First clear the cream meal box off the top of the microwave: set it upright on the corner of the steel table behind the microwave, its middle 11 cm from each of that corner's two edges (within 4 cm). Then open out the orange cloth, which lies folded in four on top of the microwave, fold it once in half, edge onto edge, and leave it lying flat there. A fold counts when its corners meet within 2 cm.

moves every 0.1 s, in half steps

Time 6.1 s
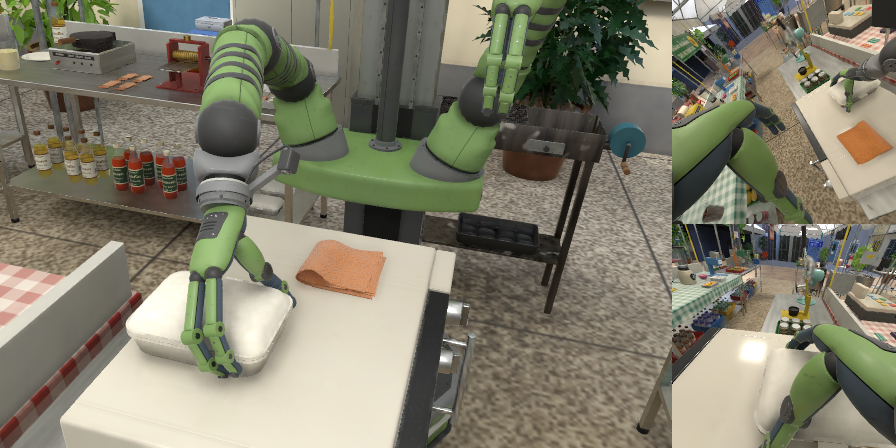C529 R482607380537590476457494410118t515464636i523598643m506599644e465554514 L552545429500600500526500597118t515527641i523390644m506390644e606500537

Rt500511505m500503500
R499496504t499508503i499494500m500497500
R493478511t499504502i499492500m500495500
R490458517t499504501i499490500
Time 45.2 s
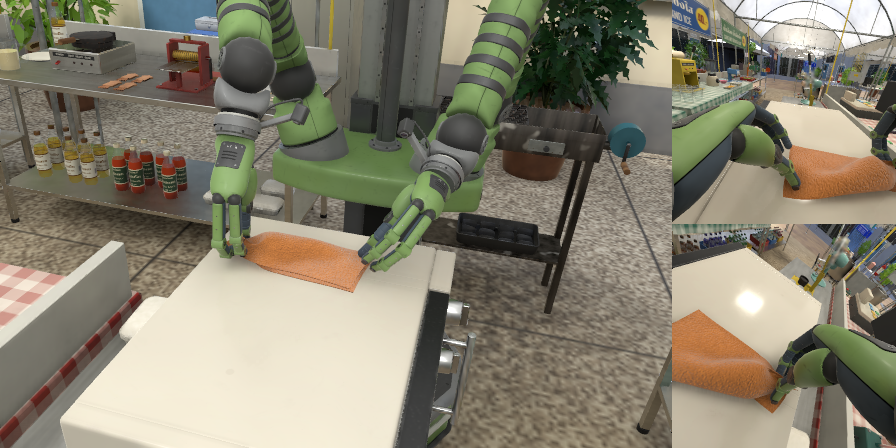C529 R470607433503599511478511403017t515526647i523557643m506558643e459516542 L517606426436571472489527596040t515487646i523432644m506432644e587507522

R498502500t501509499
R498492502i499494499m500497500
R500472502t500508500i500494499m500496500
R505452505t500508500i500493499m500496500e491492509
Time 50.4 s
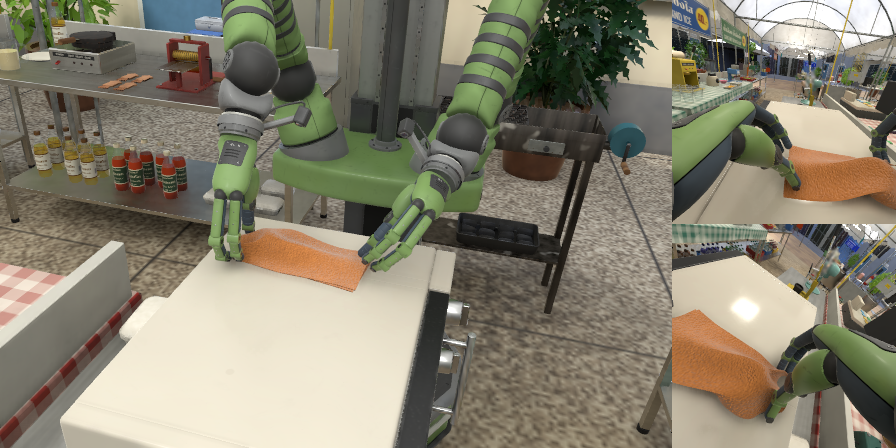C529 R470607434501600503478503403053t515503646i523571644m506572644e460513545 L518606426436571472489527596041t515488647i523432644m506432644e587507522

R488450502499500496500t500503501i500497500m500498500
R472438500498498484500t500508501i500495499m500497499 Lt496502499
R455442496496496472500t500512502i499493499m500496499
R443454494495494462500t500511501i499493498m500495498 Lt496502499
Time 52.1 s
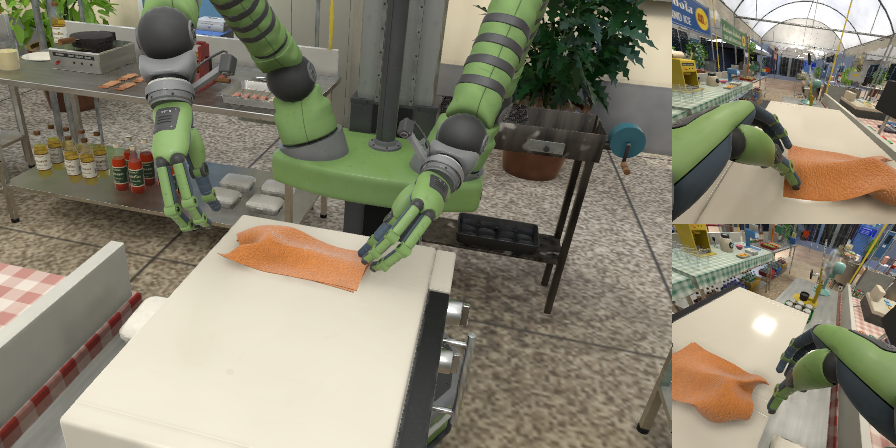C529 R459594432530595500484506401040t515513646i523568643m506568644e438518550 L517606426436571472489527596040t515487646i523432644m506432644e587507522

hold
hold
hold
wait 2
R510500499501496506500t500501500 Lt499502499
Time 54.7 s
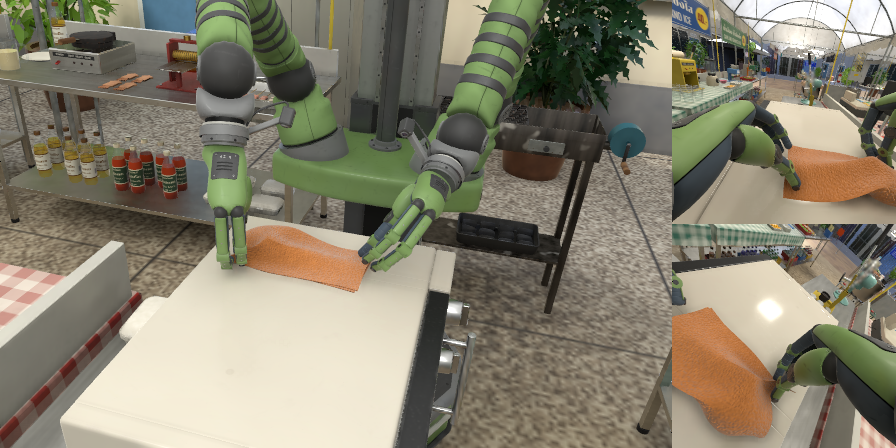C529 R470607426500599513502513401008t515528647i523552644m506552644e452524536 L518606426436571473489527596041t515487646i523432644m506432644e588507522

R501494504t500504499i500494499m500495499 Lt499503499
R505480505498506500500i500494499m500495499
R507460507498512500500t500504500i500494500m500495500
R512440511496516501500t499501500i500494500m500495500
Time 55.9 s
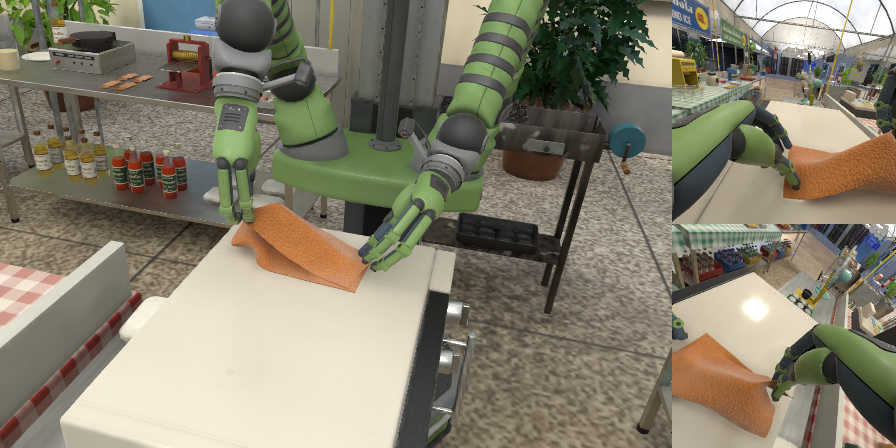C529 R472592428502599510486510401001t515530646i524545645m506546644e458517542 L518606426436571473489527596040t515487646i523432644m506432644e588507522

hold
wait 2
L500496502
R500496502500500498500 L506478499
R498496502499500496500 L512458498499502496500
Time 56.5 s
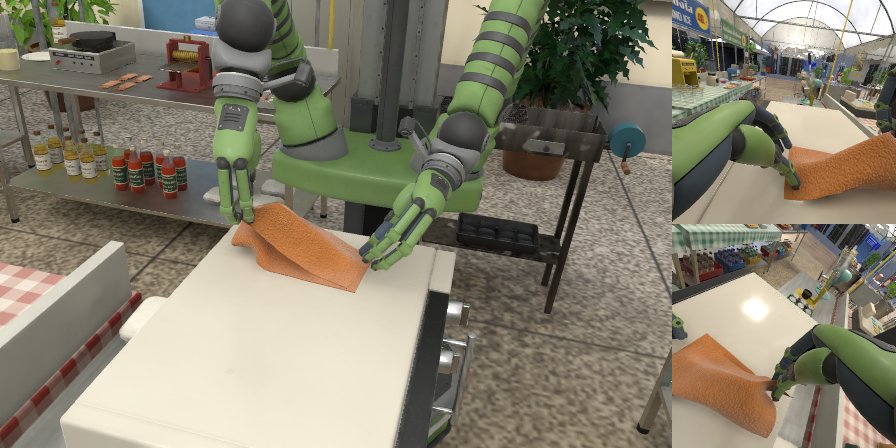C529 R473592428502599510486510401001t515530646i524545645m506546644e458517542 L518604426436572473489527596040t515487646i523432644m506432644e588506522

R498496502499502492500 L507446493502506486500
R496496503499502490500 L497446492507510475500t500503500i500497500m500497500
R496498501498502486500 L485458490511514464500t500509499i500492500m500491500
R494498501498502484500 L477470491513516460500t501512499i500489500m500488500
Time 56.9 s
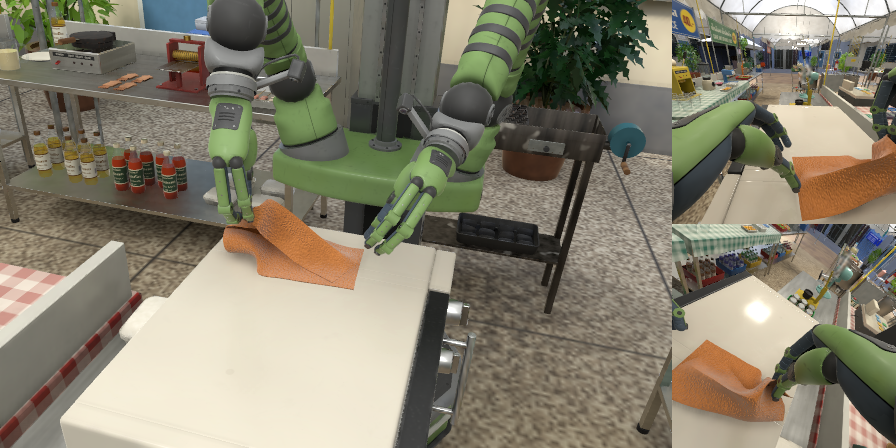C529 R472592428507599509486510402001t515530646i524545645m506546644e456517542 L518598425443579478497525597046t514490646i523429644m506429644e589503527

R494498501496502482500 L473480492512516458500i500491500
R494498501496502482500 L471484494512516458500
R494498501498502482500 L471486494512516458500
R496498501497502480500 L471486494512518458500
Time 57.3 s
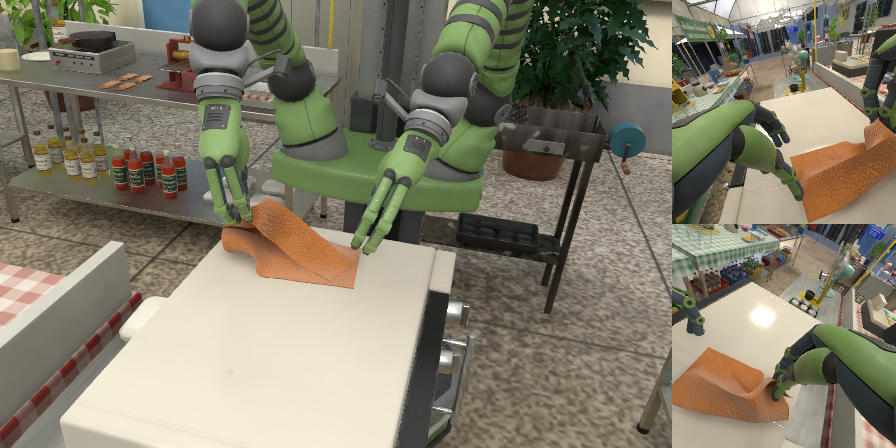C529 R472592428518598507486510402001t515530646i524545645m506546644e452518543 L514596424464593490513515598064t515499645i523420644m506419644e580503529

R494498499498502482500 L471490494512518458500
R496498501498502484500 L469490494512516458500
R496498501498500486500 L471490494513516460500
R496498501498500488500 L471490496511514462500
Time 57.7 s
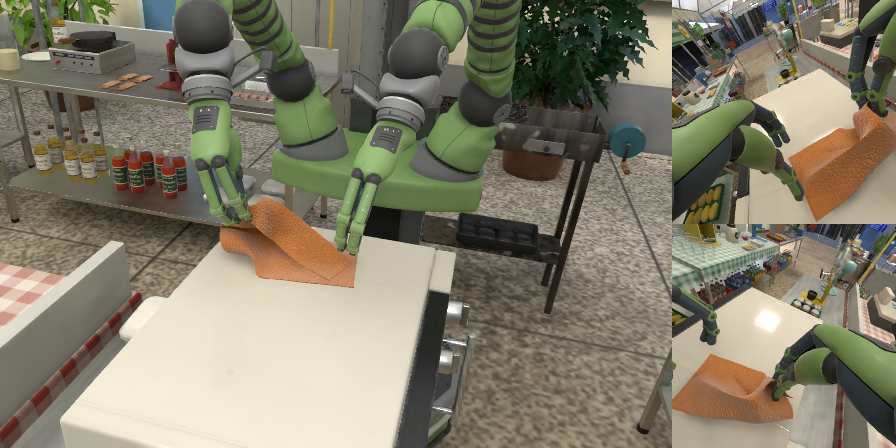C529 R472591427527596506486510401001t515530646i524545645m506546644e448519543 L510595423487599500524503597064t515499645i523420644m506419644e571506527

R498498500499500490500 L479492495510512468500
L484494498507510477500
R502498502499500496500 L492496499504506485500
hold
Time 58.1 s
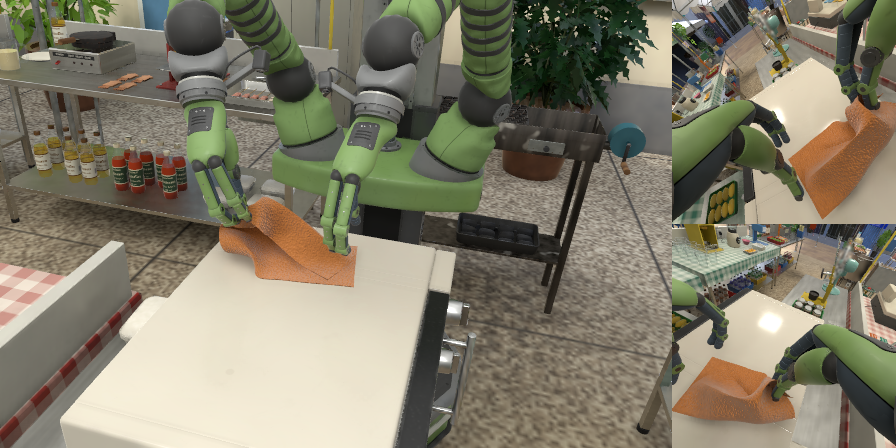C529 R472591427530595506486510401001t515530646i524545645m506546644e446519543 L509594423500600504529496596064t515499645i523420644m506419644e565509524

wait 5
L502500502
hold
hold
L493512511500506500500t500499500i500501500
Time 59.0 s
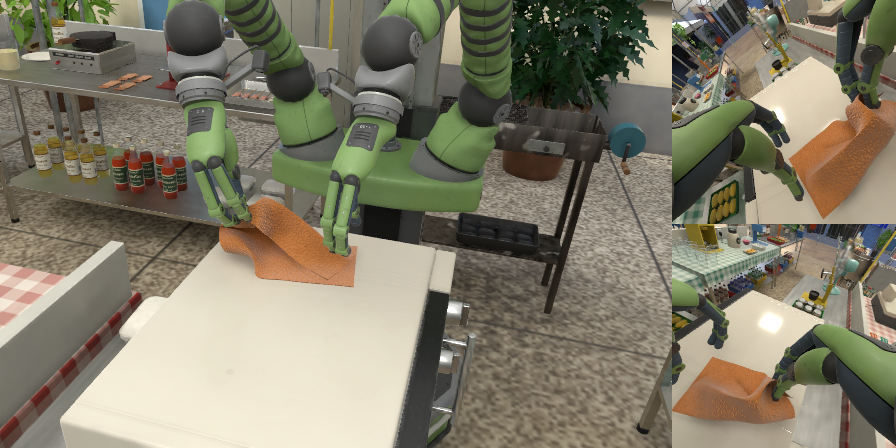C529 R472591427530595506486510401001t515530646i524545645m506546644e445520543 L509594422501600504529496595064t515499645i523420644m506419644e564510524

L485524522500512500500t500496501i500503500m500502500
L478538531500516500500t500498500i500502500
L476542532500518498500t500498501i500502500m500501500
L481540525t500493501i499505499m500503499
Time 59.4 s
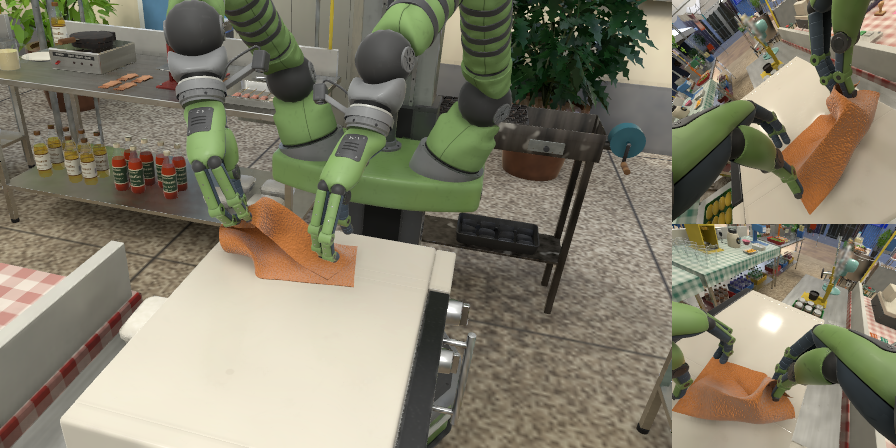C529 R472591427530595506486510401001t515530646i524545645m506546644e445520543 L505600427502600504538496593060t515496646i523422644m506421644e564510523

L488538516500508500500t500499500i500501500m500501500
L495534509t500496501i500503500m500502500
L501530506t500500499m500502501
L501520504t500499500i500501500m499500500
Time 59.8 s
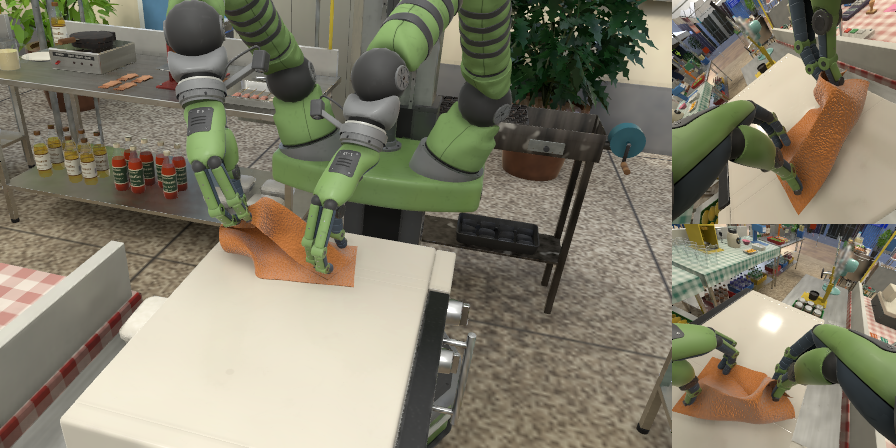C529 R472591427530595506486510401001t515530646i524545645m506546644e445520543 L504606428502600504540496592053t515493646i523426644m506423644e563511522

L503510504t500496501i500503500m500501500
L503502504t499497500i500503500m500505500
L503498506502502500500t499497500i500505500m500505500
Li500505500m500505500
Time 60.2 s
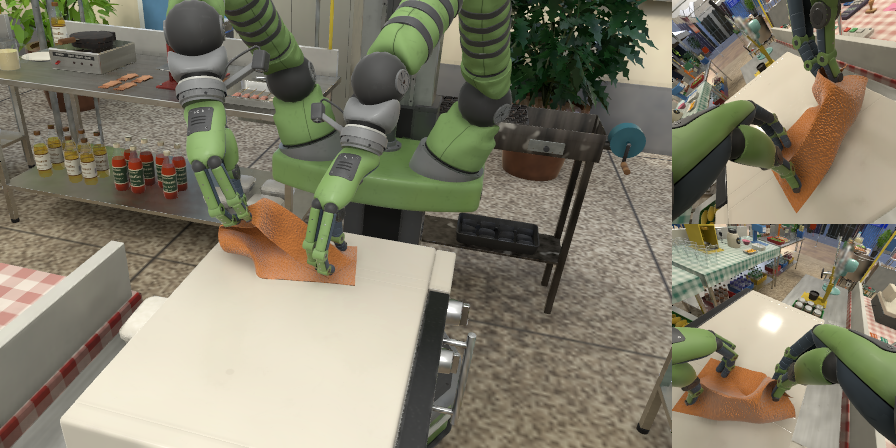C529 R471591427530595506486510401001t515530646i524545645m506546644e445520543 L504607428502600505540495592046t515490646i523429644m506428644e563511522

L503498506502500498500t500496500i500505500m500505500
L503498506502500498500t500496500i500505500m500505500
Lt500496500i500505500m500505500
L503498506504500499500t500495500i500505500m500505500
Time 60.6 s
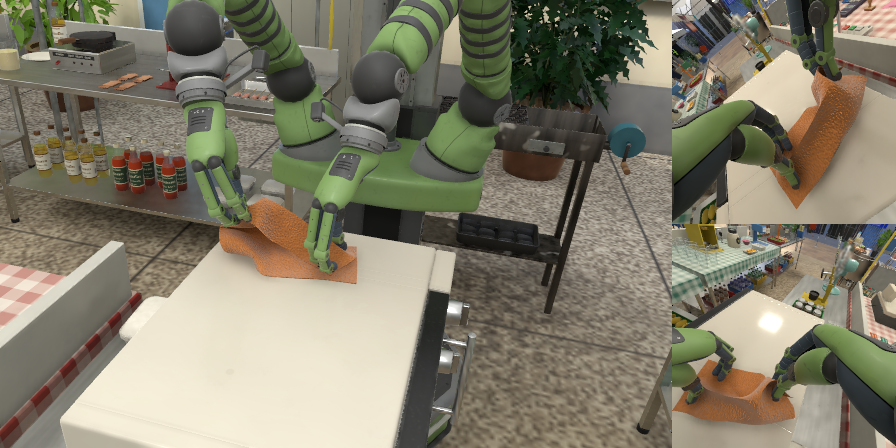C529 R471591427530595506486510401001t515530646i524545645m506546644e445520543 L505607429503600506540494591036t515485646i523435644m506433644e563511522

L503500506504500499500t500495500i500505500m500505500
L503498506504500497500t500495500i500505500m500505500
L503498504504500497500t500495500i500505500m500505500
L503498504504500497500t500495500i500505500m500505500
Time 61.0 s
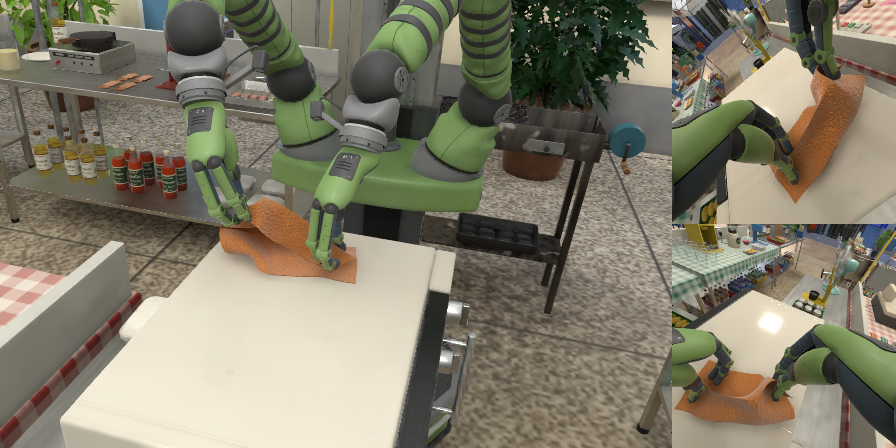C529 R472591427530595506486510401001t515530646i524545645m506546644e445520543 L505607430504600508540491591024t515479647i523441644m506440644e563511522

L503500504506500497500t500493500i500505500m500505500
Li500505500m500505500
L503498506506500497500t500495500i500505500m500505500
L503498506t500495500i500505500m500505500
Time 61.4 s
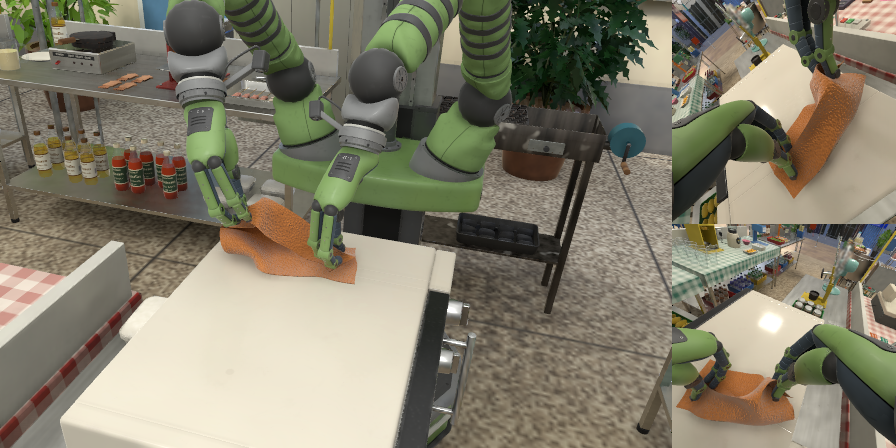C529 R472591427530595506486510401001t515530646i524545645m506546644e445520543 L505607430505599511540488591012t515473647i523447644m506446644e563512521

Li500505500m500505500
L503500504502500500500t500496500i500505500m500505500
L503496504t500496499i500505500m500505500
R503494504501502506500 L504482501i500506500m500505500
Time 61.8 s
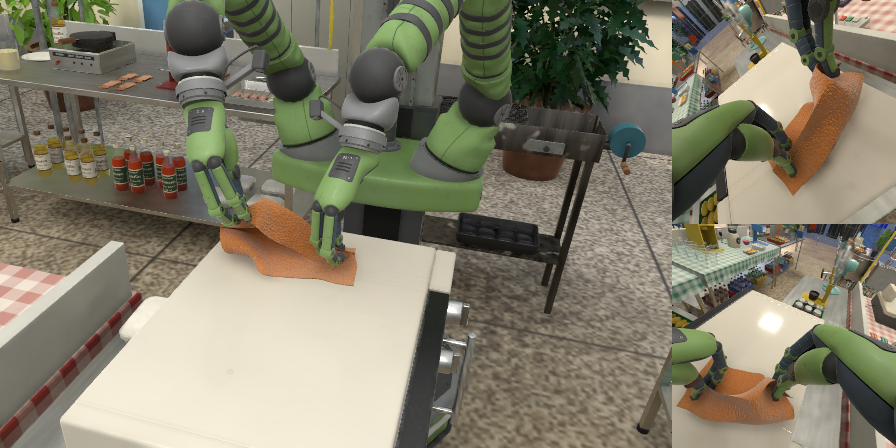C529 R471591427530595506486510401001t515530646i524545645m506546644e445520543 L505607431505599512540487591003t515470646i524452645m506452644e563512520

R505488505502502512500 L508464497t500496500i499507500m500505500
R509480507503502522500 L513448492498498500500t499500500i499507499m500506500
R511474509504500530500 L520440487498496500500i499502498m500507499
R511472509505500534500 L528438480496492503500t500496500i499505497m500502498
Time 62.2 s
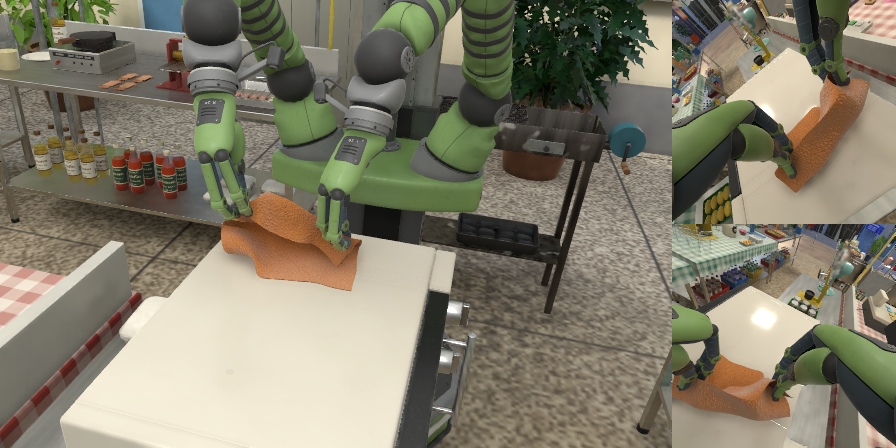C529 R472589428519598507484510402001t515530646i524545645m506546644e450517543 L507599429505599511539487591002t515472646i524455645m506456645e565511521

R511470509505500534500 L535440473496488503500t501490499i498507496m500502497
R511474507504502528500 L534450471496488503500t501485500i497510496m500503497
R509480505503502522500 L531458474496488501500t501485499
R505488505502500514500 L520474483m499505497
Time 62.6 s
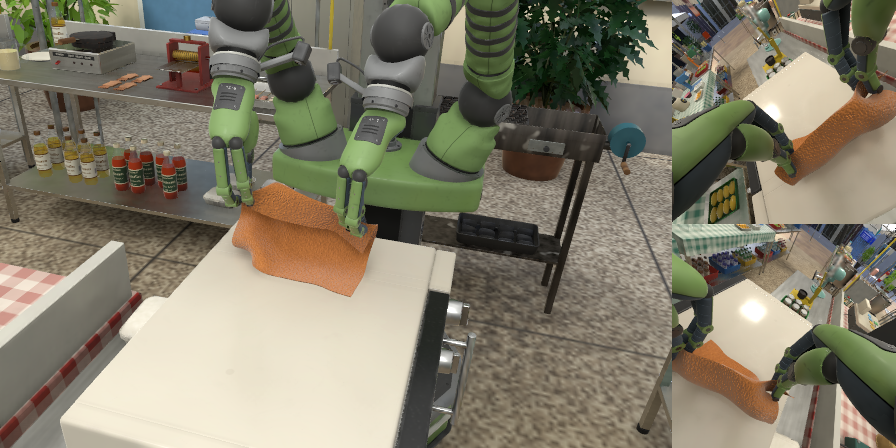C529 R473585429504599509482510402001t515530646i524545645m506546644e458515543 L512591424503599510533490594001t515471646i524455645m507454644e568510522

hold
hold
hold
hold
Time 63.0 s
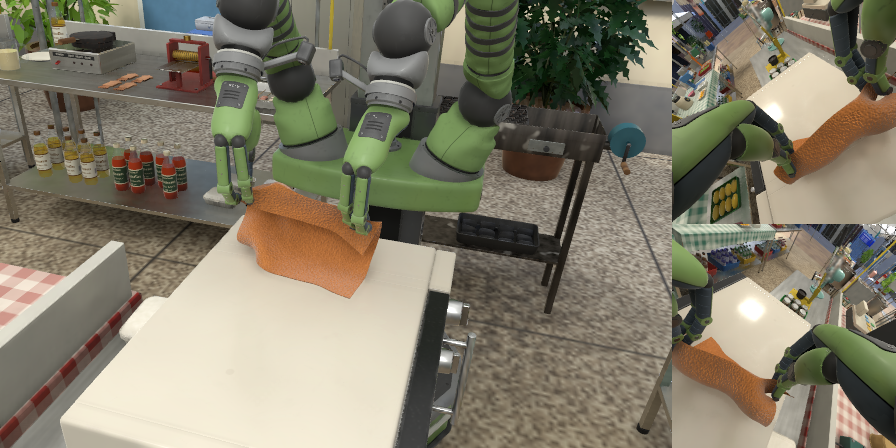C529 R472585429502600510482510402001t515530646i524545645m506546644e459515543 L513590423503600509532490594001t514471646i524455645m506454644e568509522

Li497510495
hold
hold
hold
R503480510 L503480508
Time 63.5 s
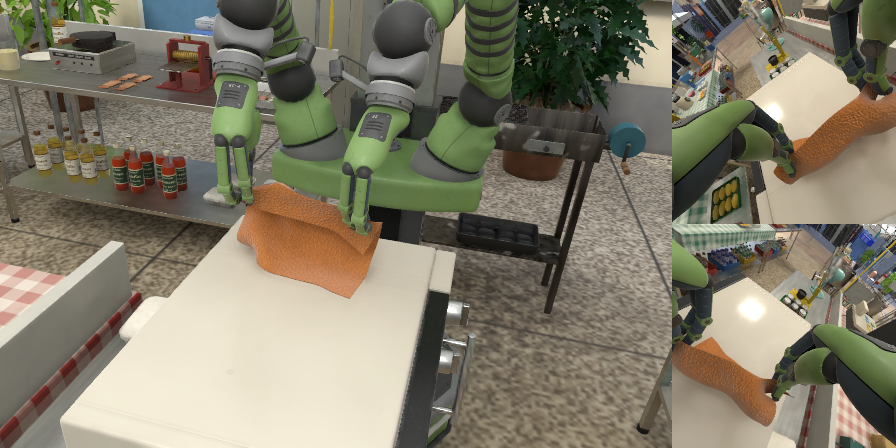C529 R472585429502600510482510402001t515530646i524545645m506546644e459515543 L513590423503600509532490594001t514471646i524455645m506454644e568509522

R506460517 L506460511
R510428529 L509432519
R513406539 L514412526
R517394550500498502500 L517400536498500500500
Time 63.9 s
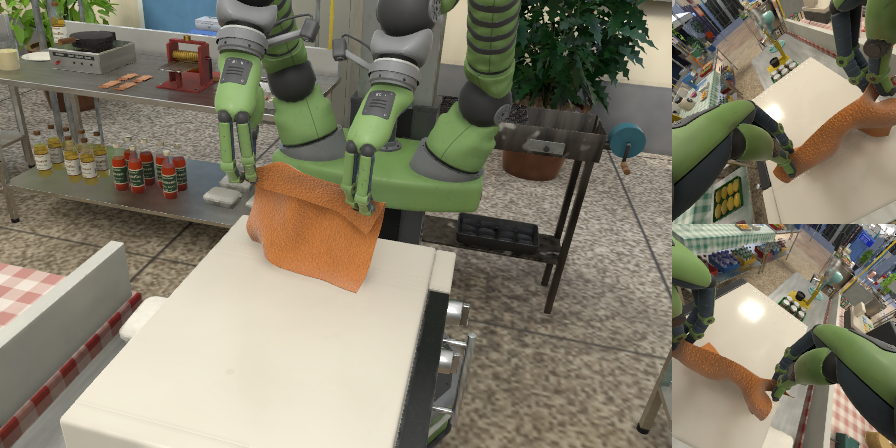C529 R474576432502600509482510402001t515530646i524545645m506546644e459512547 L514582425503600509532490594001t514471646i524455645m506454644e570507525

R522394562498494502500 L521400550
R529410581497486506500 L528412569496498503500
R534430598493476509500 L534432586494498503500
R537454612492468513500 L538456602492498503500
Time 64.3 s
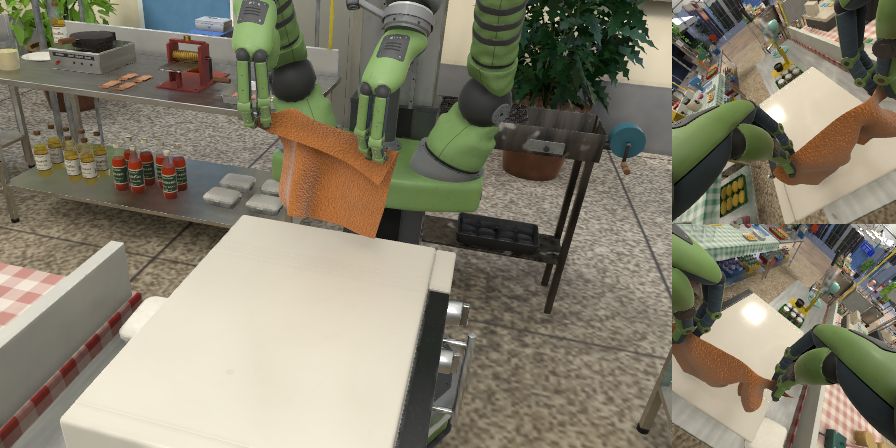C529 R478561444498600508488507401001t515530646i524545645m506546644e459505559 L518567435502600507531492595001t514471646i524455645m506454644e578500535

R538472618492464515500 L539474610490498503500
R540486616492462515500 L537488608492498503500
R537492610492464513500 L536492602492498503500
R529494591493470511500 L529496583494498501500
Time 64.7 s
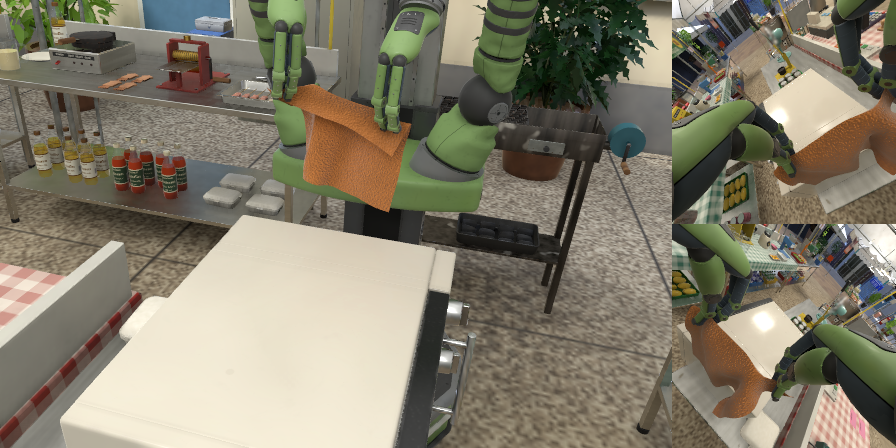C529 R484557462489599501509502400001t515529646i524545645m506546644e455498577 L524564452500600502530498595001t514470646i524455645m506454644e592495549

R522496570495478509500 L523496564494500501500
R512498541497486506500 L513498539
R505500520
hold
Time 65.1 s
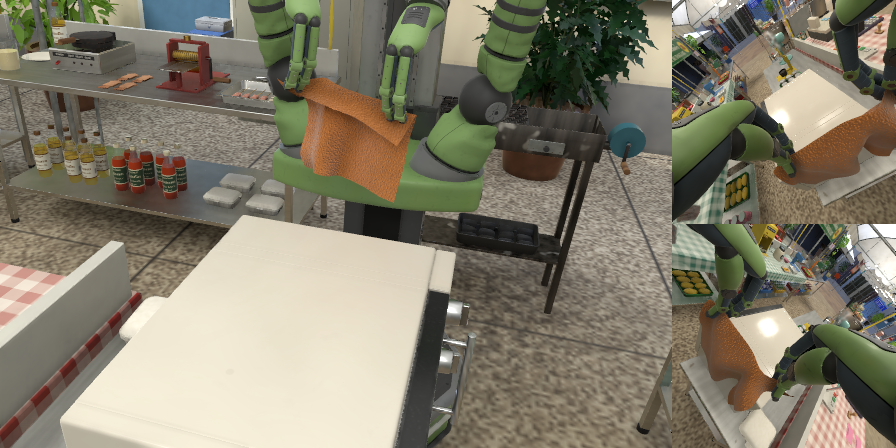C529 R486557471485599497519500402001t515530646i524546645m506545644e453496586 L526564460499600499530501595001t514470646i524455645m506454644e600494554

hold
hold
hold
hold
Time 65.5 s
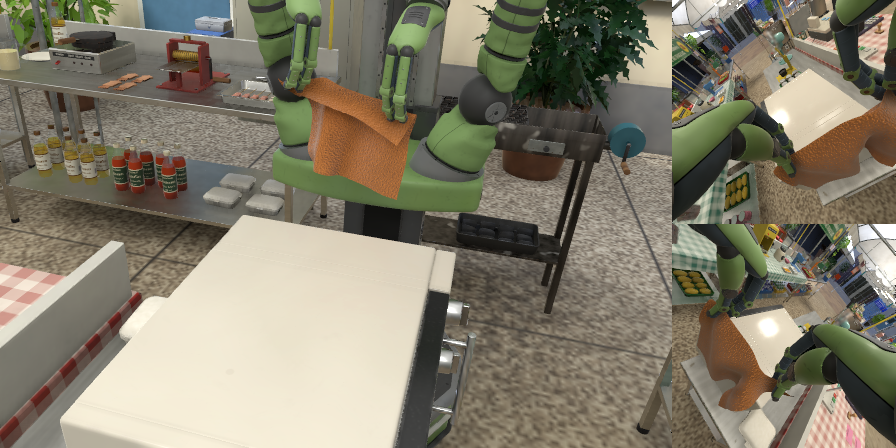C529 R487557471485599497519500402001t515530646i524546645m506545644e453496586 L526564460500600499530501595001t514470646i524455645m506454644e600494554

hold
hold
hold
hold
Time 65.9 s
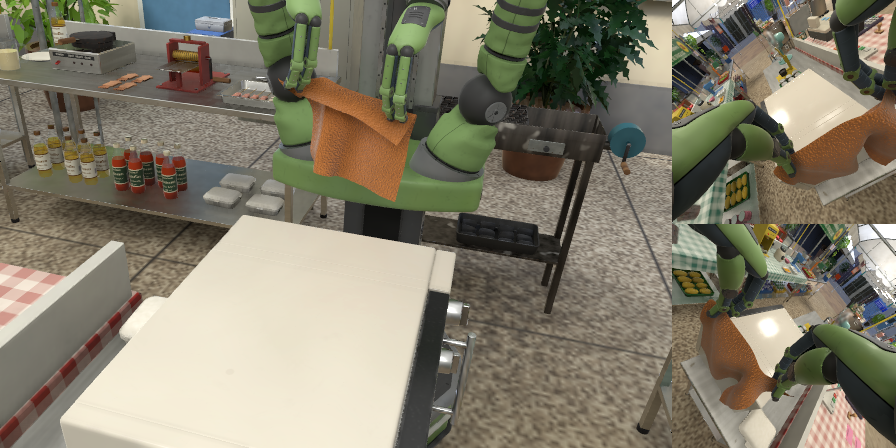C529 R487557471485599497519500402001t515530646i524546645m506545644e453496586 L526564460500600499530501595001t514470646i524455645m506454644e600494554

hold
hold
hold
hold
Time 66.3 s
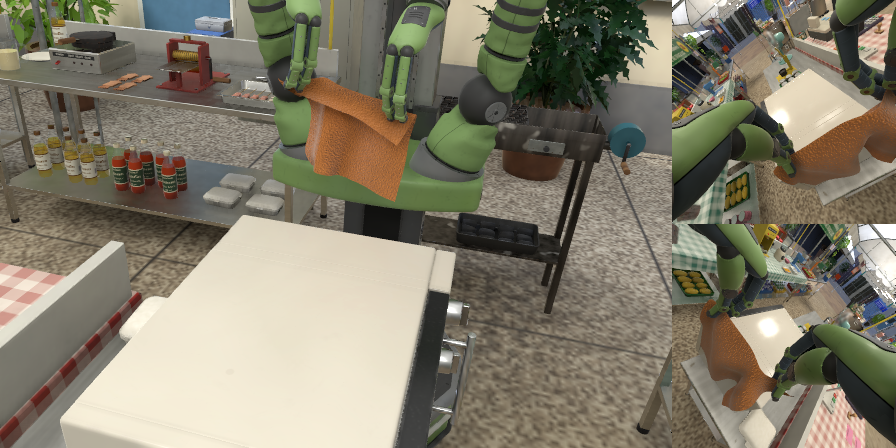C529 R487557471485599497519500402001t515530646i524546645m506545644e453496586 L526564460500600499530501595001t514470646i524455645m506454644e600494554

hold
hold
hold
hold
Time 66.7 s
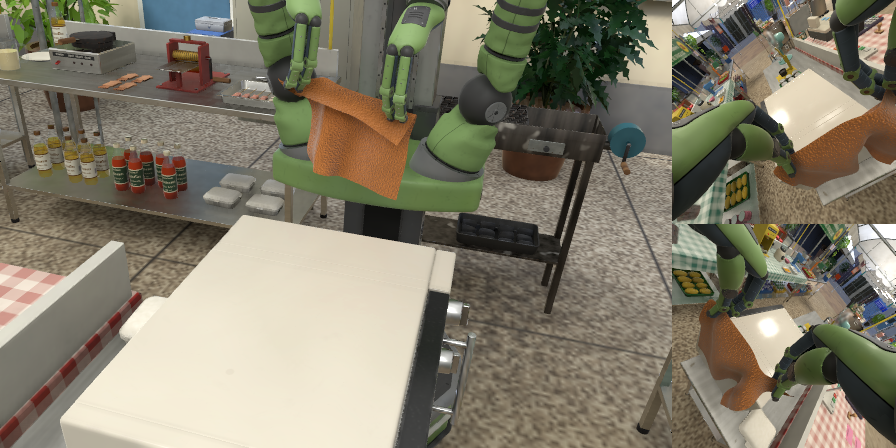C529 R487557471485599497519500402001t515530646i524546645m506545644e453496586 L526564460500600499530501595001t514470646i524455645m506454644e600494554

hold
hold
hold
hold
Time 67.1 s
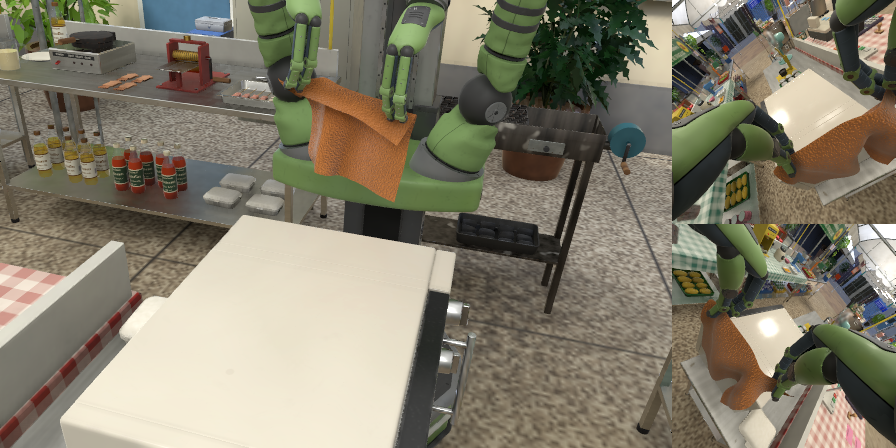C529 R487557471485599497519500402001t515530646i524546645m506545644e453496586 L526564460500600499530501595001t514470646i524455645m506454644e600494554

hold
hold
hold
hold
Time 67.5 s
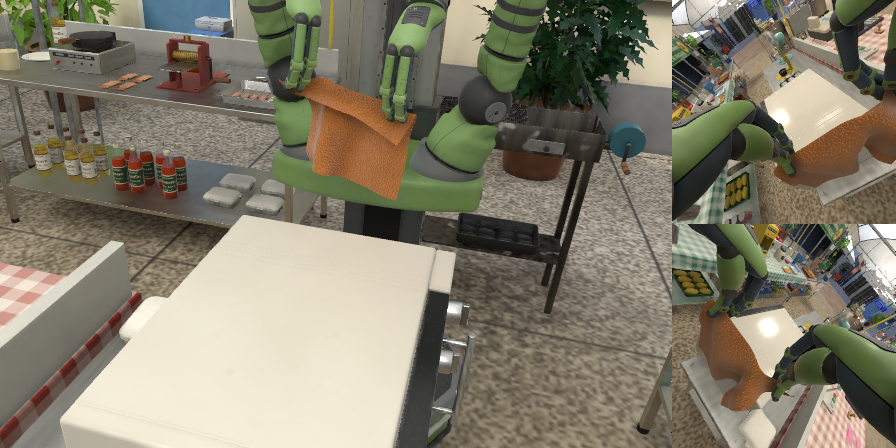C529 R487557471485599497519500402001t515530646i524546645m506545644e453496586 L526564460500600499530501595001t514470646i524455645m506454644e600494554

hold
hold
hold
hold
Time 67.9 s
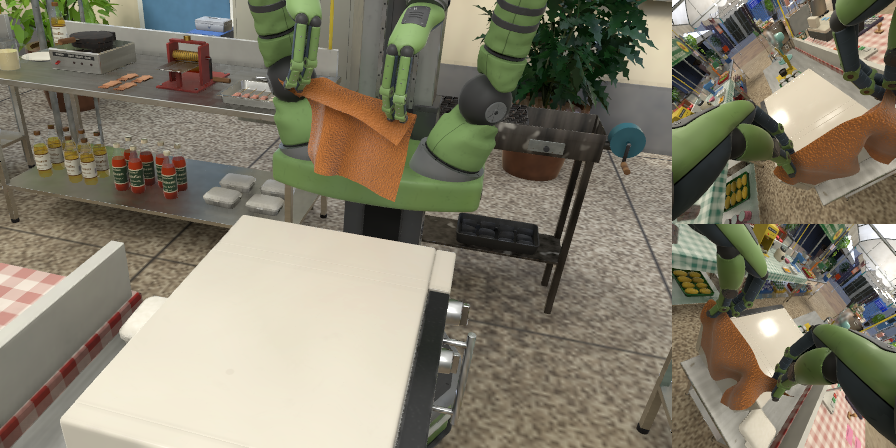C529 R487557471485599497519500402001t515530646i524546645m506545644e453496586 L526564460500600499530501595001t514470646i524455645m506454644e600494554

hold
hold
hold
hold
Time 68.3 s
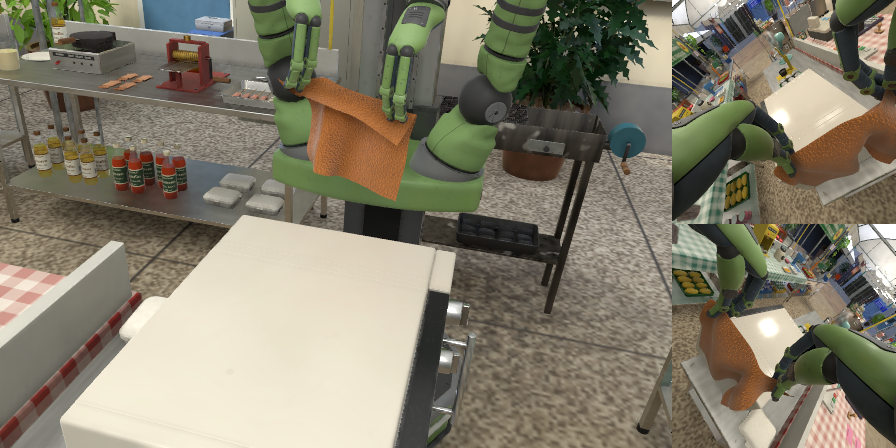C529 R487557471485599497519500402001t515530646i524546645m506545644e453496586 L526564460500600499530501595001t514470646i524455645m506454644e600494554

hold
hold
R498500500 L502500500
R498504502494498501500 L502504500498498500500
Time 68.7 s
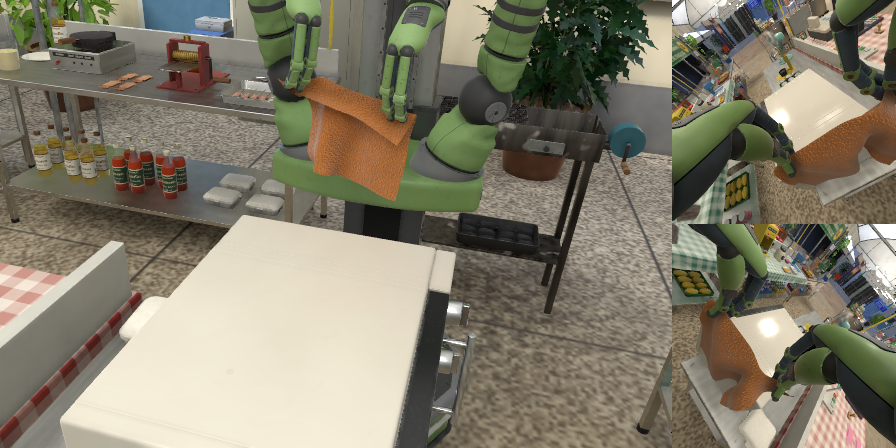C529 R487557471485599497519500402001t515530646i524546645m506545644e453496586 L526564460500600499530501595001t514470646i524455645m506454644e600494554

R499512504486494504500 L502512500496498501500
R499522506475488505500 L502518502494500501500
R499528508467484509500 L502524502492500501500
R499534510461482509500 L502530502490500503500
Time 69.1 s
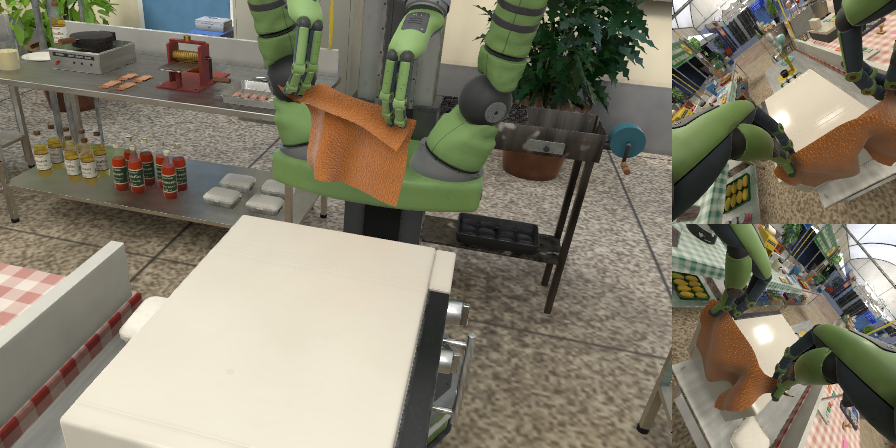C529 R486560471483597485524490404001t515530646i524546645m506545644e451495591 L526566460499600497530503595001t514470646i524455645m506454644e601494554

R500536512461482511500 L502536502488500504500
R502536512463482509500 L502536502488500504500
R499532510467484509500 L502534500488500504500
R501530510471484508500 L502532500490500503500
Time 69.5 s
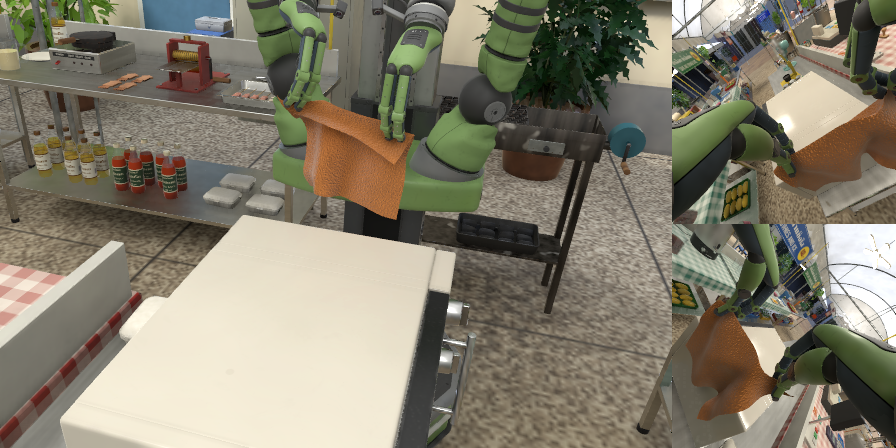C529 R486565471480591463534471411001t515530646i524546645m506545644e449495598 L526572460497600491530510595001t514470646i524455645m506454644e602494555

R499528508475486507500 L502528500490500503500
R501526508477488507500 L504524499492500501500
R499524508477488507500 L504522499492500501500
R499524508477488507500 L502520502494500501500
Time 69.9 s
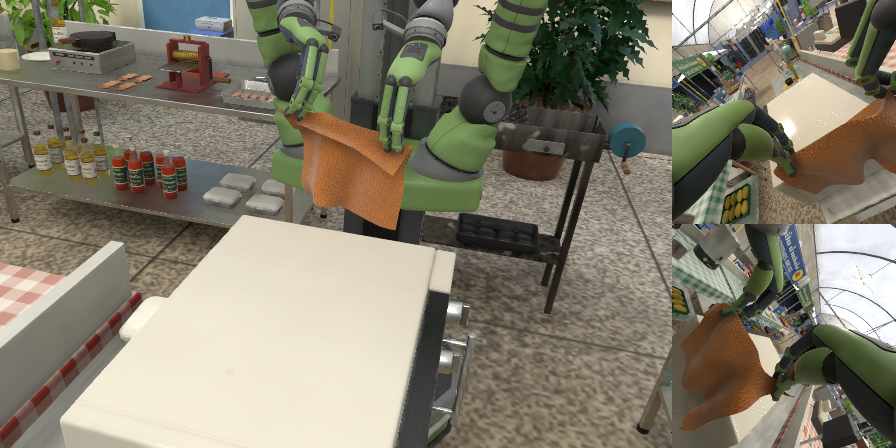C529 R487569471479584449542461418001t515530646i524547645m506545644e448495600 L526576460496599486530515594001t514470646i524455645m506454644e602494556

R497526506475488505500 L502518502494500503500
R499526506475488505500 L504518499494500503500
R501524506476488505500 L504516499494498501500
R503520504482490504500e488504487 L502512500
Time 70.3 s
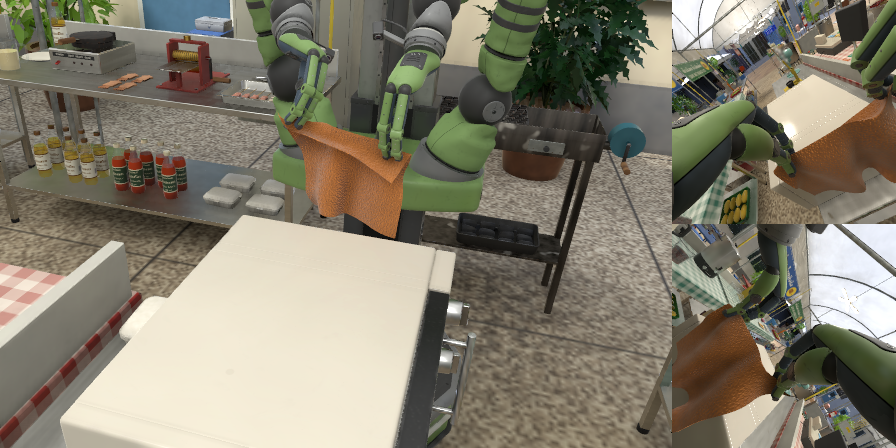C529 R487572472480575437549452427001t515530646i524547645m506545644e447496600 L526580460494598483530518594001t514470646i524455645m506454644e602493556

R501514504488492504500e484506486 L502508500496500501500
R498510502490494503500e480508487 L502506500
R498506502492496501500e481506491
hold
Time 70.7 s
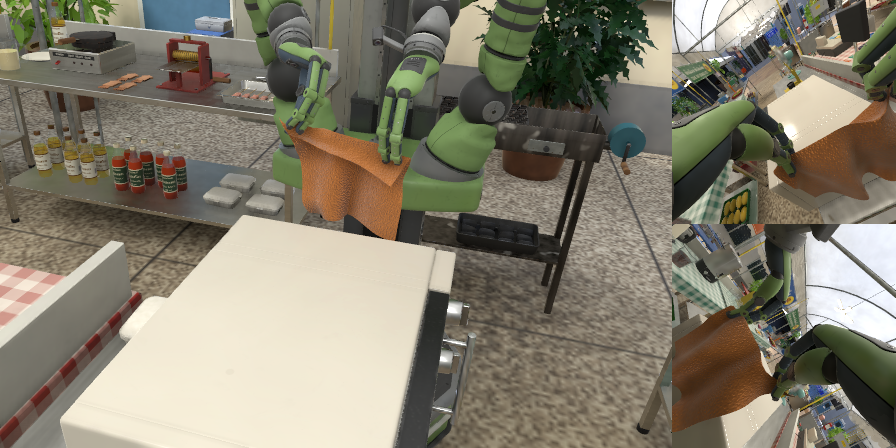C529 R487574472481571432552449432001t515530646i524547645m506545644e445496598 L526581460494598481530520593001t514470646i524455645m506454644e601493556

L502500500
hold
hold
hold
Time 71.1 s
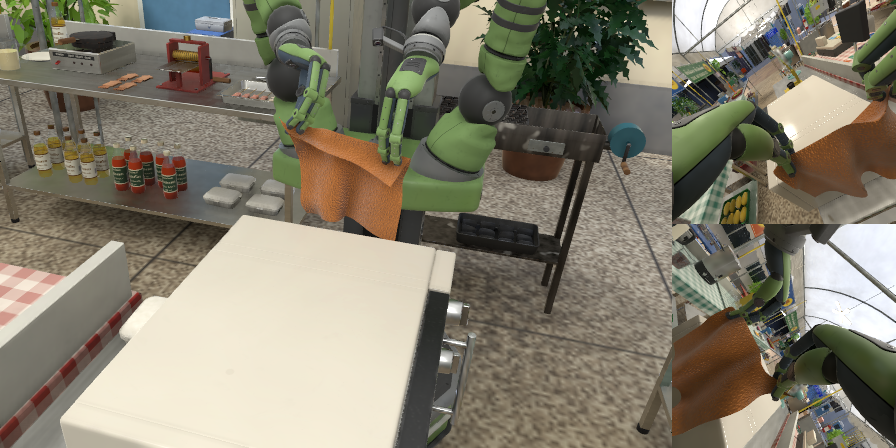C529 R487574472482570431553447433001t515530646i524547645m506545644e444497598 L526581460493598481530520593001t514470646i524455645m506454644e601493556

hold
hold
hold
hold
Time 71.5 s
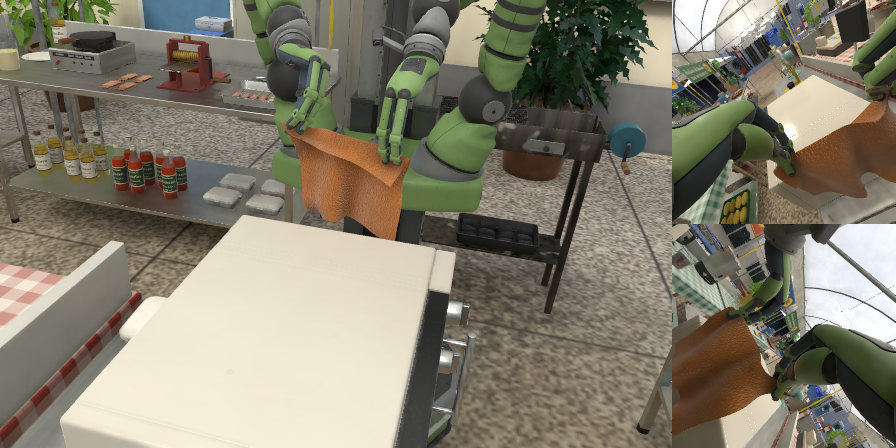C529 R487574472482570431553447433001t515530646i524547645m506545644e444497598 L526581460493598481530520593001t514470646i524455645m506454644e601493556

hold
hold
hold
hold
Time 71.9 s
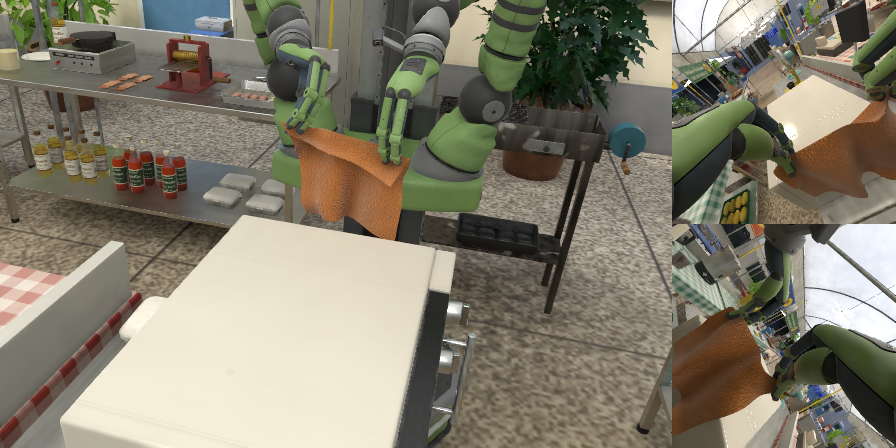C529 R487574472482570431553447433001t515530646i524547645m506545644e444497598 L526581460493598481530520593001t514470646i524455645m506454644e601493556

hold
hold
hold
R493508481502500500500 L500508484498498500500
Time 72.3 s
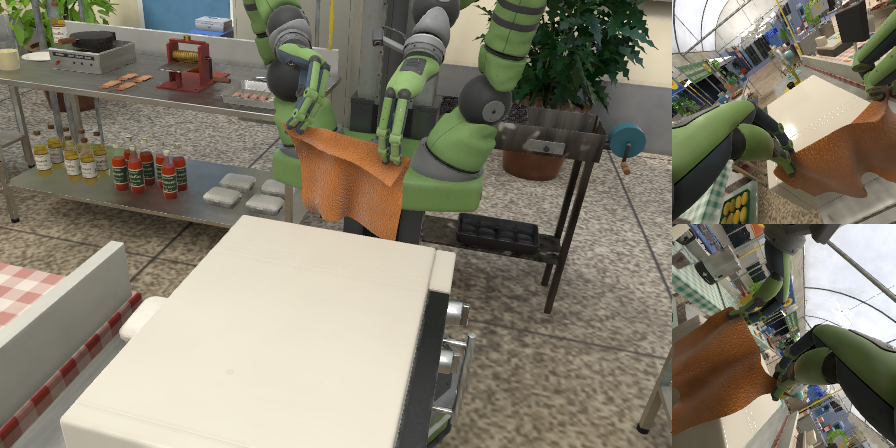C529 R487574472482570431553447433001t515530646i524547645m506545644e444497598 L526581460493598481530520593001t514470646i524455645m506454644e601493556

R489520461506500499500 L496516468496498501500
R481532436510500497500 L489528449492498501500
R475540423512500496500 L485534435490500501500
R475544417514500496500 L484536429490500501500e400506477
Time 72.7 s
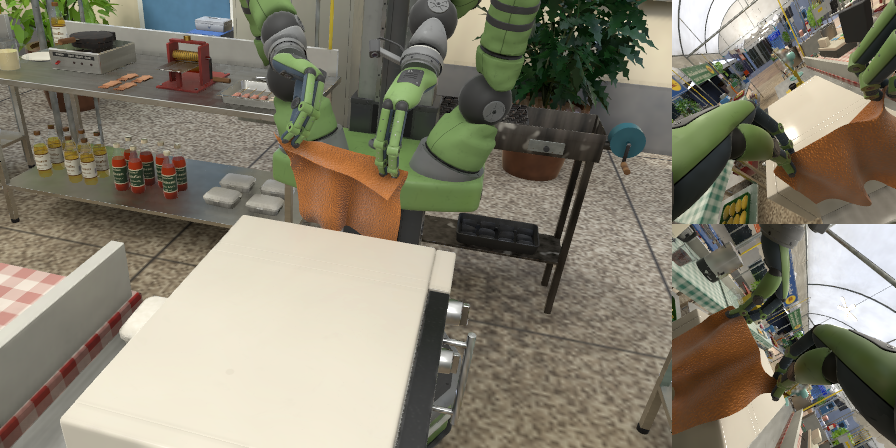C529 R485579464483573434552450431001t515530646i524547645m506545644e442499589 L525585453493597478529523593001t514470646i524455645m506454644e593493554

R474544413514500496500e463540406 L484536426490500503500e388510479
R476544414514502496500e457548407 L484536427490500503500e395516472
R476542414514502496500e453554407 L484536427488500504500e433522451
R474540413514500496500e458556411 L482534428488500504500e470526429
